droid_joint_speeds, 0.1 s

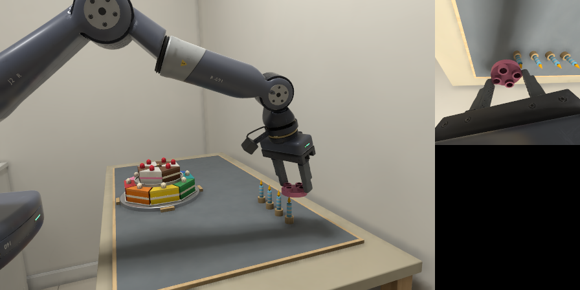R joints -2 66 44 11 54 -33, 749 56 124, 28 16 -95, -50 87 0, 57. Torso joints 548. Base. Camera 484 -577 348, 14 97 -19, 99 -15 -5

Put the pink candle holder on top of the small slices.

[-0.48, -0.64, 1.03, -0.47, -0.54, 1.36, 0.53, 0.000, 0.000, 0.000, 0.00]
